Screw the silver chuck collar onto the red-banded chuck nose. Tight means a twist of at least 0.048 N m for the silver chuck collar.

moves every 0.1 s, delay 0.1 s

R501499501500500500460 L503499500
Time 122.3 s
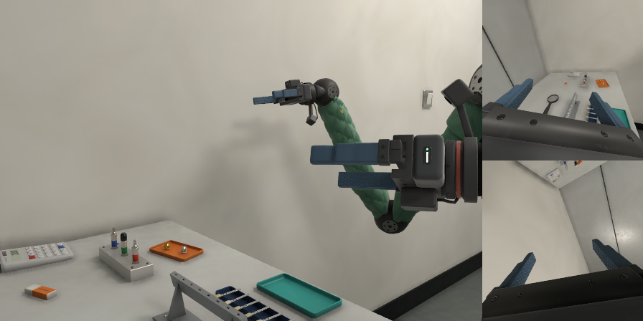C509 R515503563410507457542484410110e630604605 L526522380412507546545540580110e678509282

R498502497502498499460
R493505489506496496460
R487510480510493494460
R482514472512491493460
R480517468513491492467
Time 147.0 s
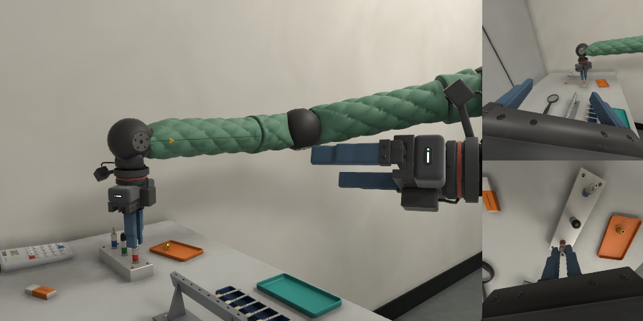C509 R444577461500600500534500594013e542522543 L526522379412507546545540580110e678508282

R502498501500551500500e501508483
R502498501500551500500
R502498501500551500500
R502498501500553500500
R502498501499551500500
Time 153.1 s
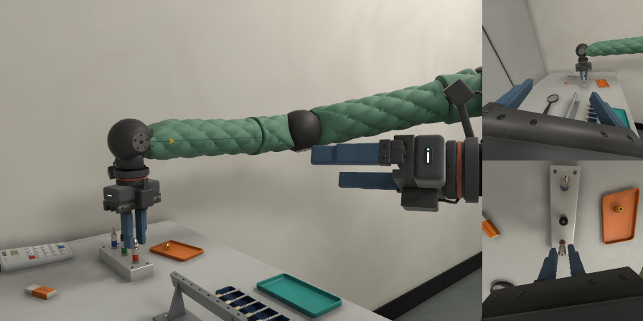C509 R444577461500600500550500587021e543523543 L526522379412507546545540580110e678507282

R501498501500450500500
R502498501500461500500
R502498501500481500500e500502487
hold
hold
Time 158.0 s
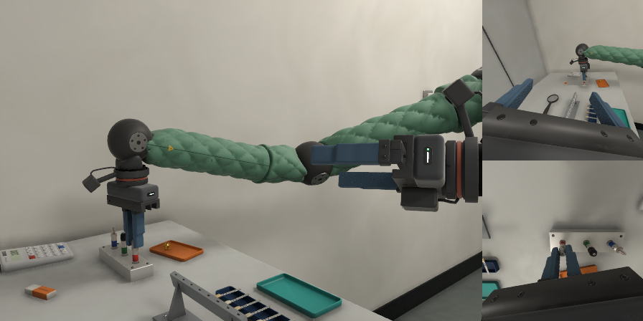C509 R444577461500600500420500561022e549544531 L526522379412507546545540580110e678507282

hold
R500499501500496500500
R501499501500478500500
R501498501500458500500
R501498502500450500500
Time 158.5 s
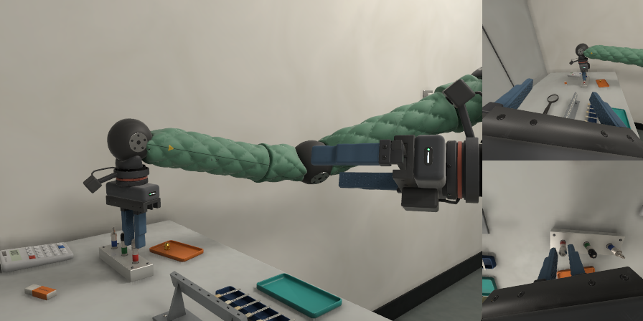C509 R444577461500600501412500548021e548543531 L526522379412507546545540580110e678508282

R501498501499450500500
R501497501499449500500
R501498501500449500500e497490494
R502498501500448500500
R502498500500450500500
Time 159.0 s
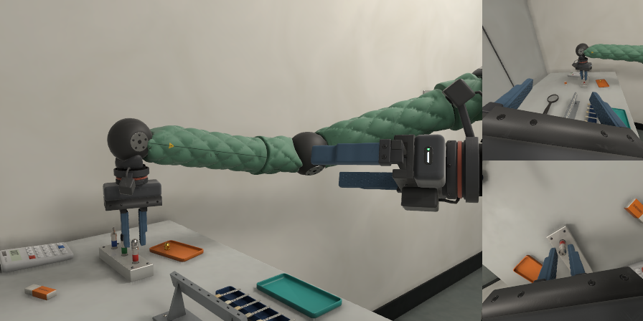C509 R444577461500600500416500446021e546537536 L526522379412507546545540580110e678508282

R501497501500449500500
R501498501499449500500
R501498502499449500500
R501498502500448500500e498492492
R501498501500448500500
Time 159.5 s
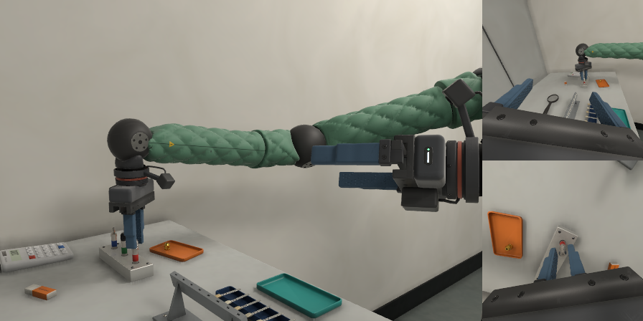C509 R444577461500600500488500401021e545533539 L526522379412507546545540580110e678508282

R502499500500448500500
R501498501499450500500
R501498501499449500500
R501498501500448500500
R502498501500448500500e499495489
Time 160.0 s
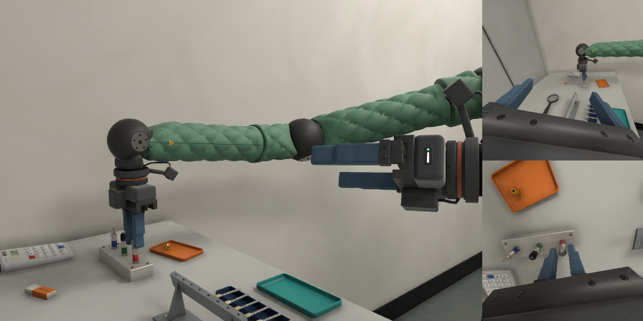C509 R444577461500600500576500435021e544529541 L526522379412507546545540580110e678508282

R502498501500449500500
R501498501500449500500
R501497502499450500500
R501498501499449500500
R501499501500449500500
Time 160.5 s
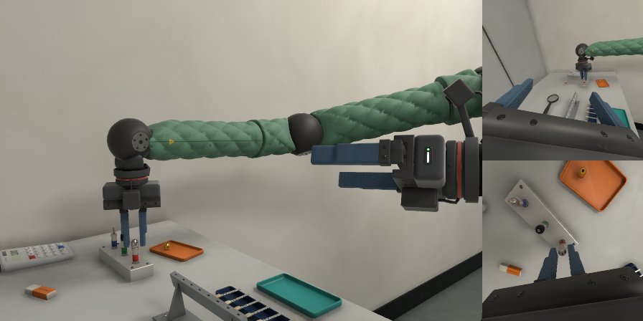C509 R444577461500600500593500537021e543525543 L526522379412507546545540580110e678507282

R502498500500450500500
R502498501500448500500e499497489
R501498501500449500500
R501498501500450500500
R501497501500452500500
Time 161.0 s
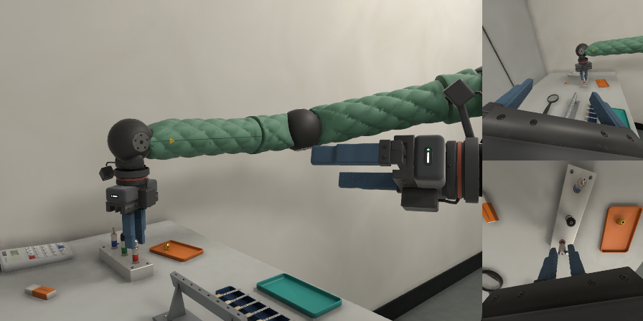C509 R444577461500600500531500595021e542522543 L526522379412507546545540580110e678508282

R502498501500471500500
hold
R501498501
hold
R501498501500500500493
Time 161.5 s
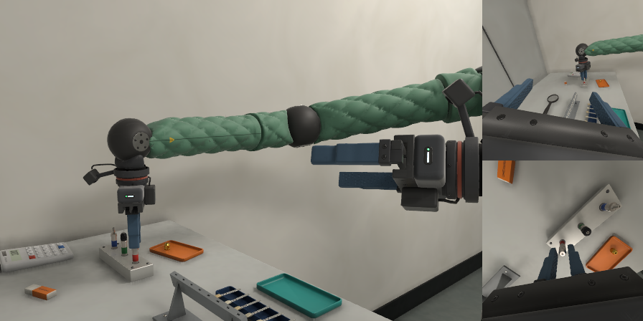C509 R444577461500600500485500599021e542521544 L526522379412507546545540580110e678507282

hold
R502498501500500500494
hold
R502498501500500500495
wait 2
R502498501500522500500
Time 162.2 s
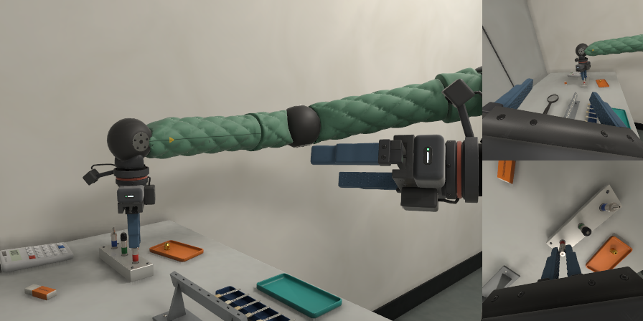C509 R444577461500600500485500599014e542520544 L526522379412507546545540580110e678507282

R502498501500544500500e501507485
R502498501500550500500
R502498501499552500500
R502498501499551500500
R502498501500551500500
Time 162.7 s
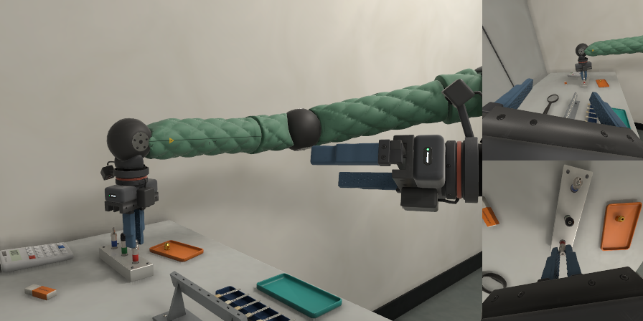C509 R444577461500600500561500579014e542523543 L526522379412507546545540580110e678507282

R502498501500551500500e501509483
R502498501500551500500 L504499499
R502498501500552500500
R502498501500550500500
R502498501499551500500
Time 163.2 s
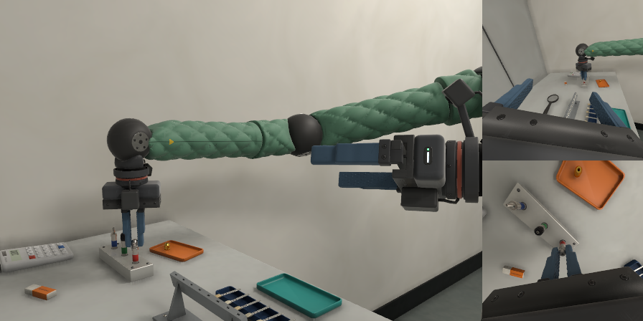C509 R444577461500600500600500494014e543527542 L526522379412507546545540580110e678507282

R502498501499552500500
R502498501500550500500
R502498501500551500500e501507483
R502498501500551500500
R502498501500551499500
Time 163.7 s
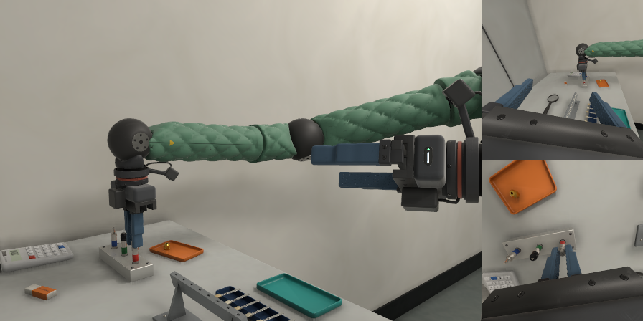C509 R444577461499600500558500419014e544530541 L526522379412507546545540580110e679507282

R502498501500551500500
R502498501500550500500e502507483
R502498501499550500500
R502498501500552500500
R502498501500551500500
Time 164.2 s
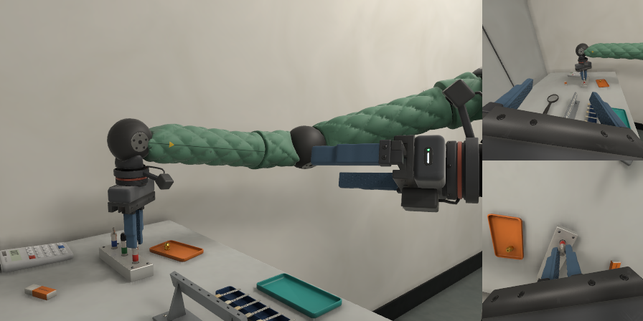C509 R444577461500600500456500410014e545535538 L526522379412507546545540580110e678507282

R502498501500551500500
R502498501500551500500e503506481
R502498501499551500500
R502498501500551500500
R502498501500549500500
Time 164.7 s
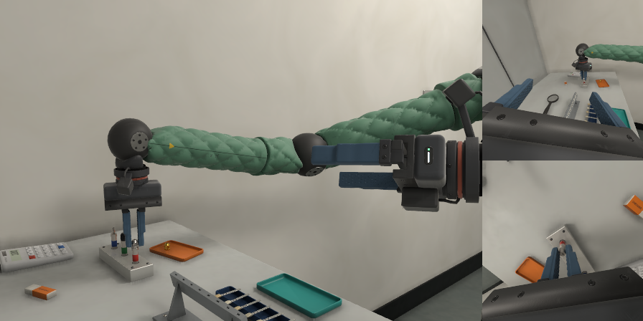C509 R444577461500600500403500477014e547539535 L526522379412507546545540580110e678507282

R502499501500544500500
R502499502500536500500
R502499501500529500500
R502499501500522500500e500501483
R501499501500512500500
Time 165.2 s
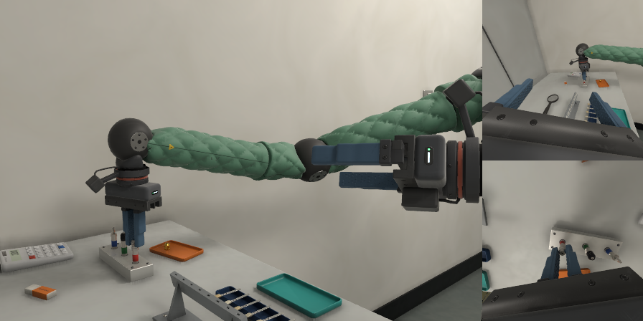C509 R444577461500600500415500553014e548543532 L526522379412507546545540580110e678507282

hold
R501499501
hold
R501499501500500500519
hold
hold
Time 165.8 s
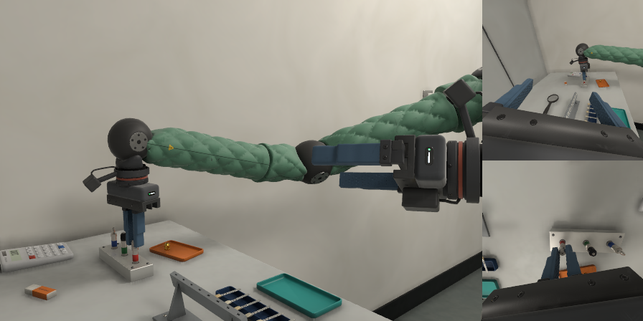C509 R444577461500600501419500559014e549543531 L526522379412507546545540580110e678507282

hold
hold
R502497501
hold
R501493501
R501487501
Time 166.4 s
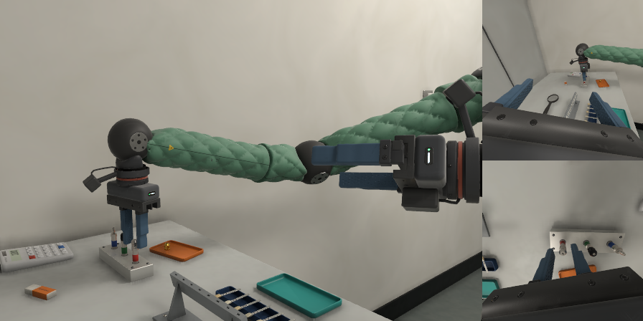C509 R444577461500600501419500559033e549544531 L526522379412507546545540580110e678507282

R503480501499498504500
R504475502498495508500
R505472503498494511500
R507471504498493513500
R511472504497493513500 L503499500
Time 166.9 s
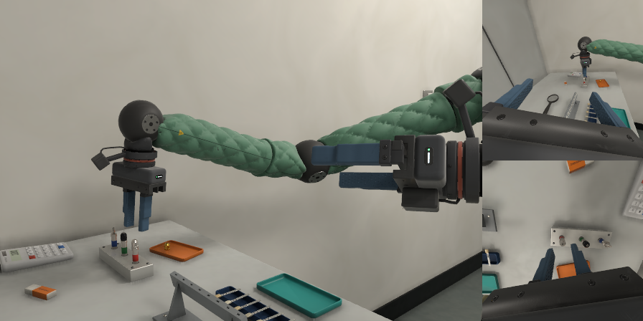C509 R446565462486599498416489553033e549545541 L526522379412507546545540580110e678507282

R513473505497493513500
R516475505498492513500
R517477506498492513500
R516479505497493513500
R514484505497493513500
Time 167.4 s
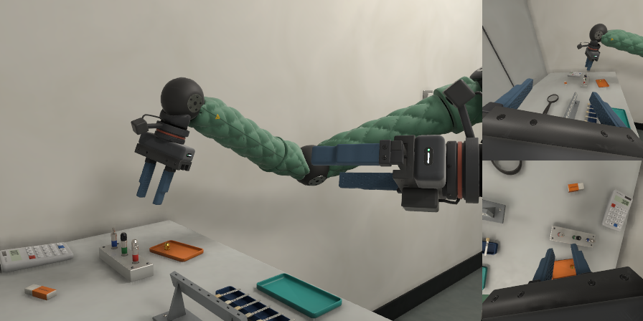C509 R453551464462592490414469541033e553551557 L526522379412507546545540580110e678508282

R510488504498494511500
R507492503499496507500
R504495501499498503500
hold
hold
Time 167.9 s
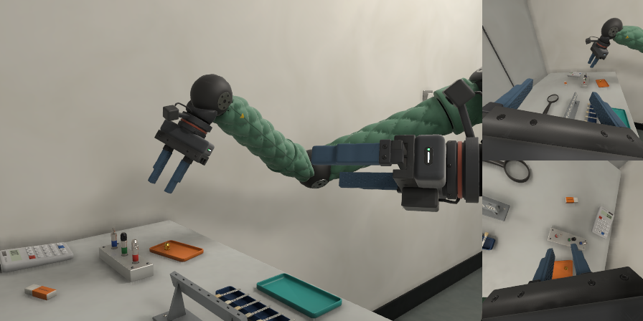C509 R457547465451585484416458536033e556554564 L526522379412507546545540580110e678508282

hold
R501498502
hold
hold
hold
hold
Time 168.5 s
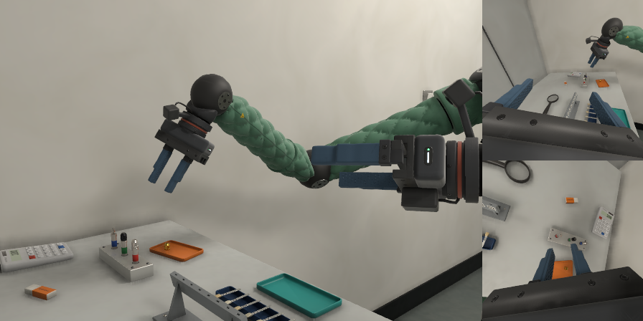C509 R457547466451586484416459536033e556554564 L526522379412507546545540580110e678508282

hold
hold
hold
hold
hold
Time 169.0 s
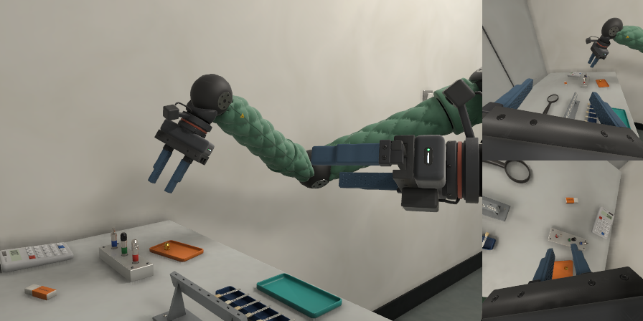C509 R457547466451586484416459536033e556554564 L526522379412507546545540580110e678508282

done
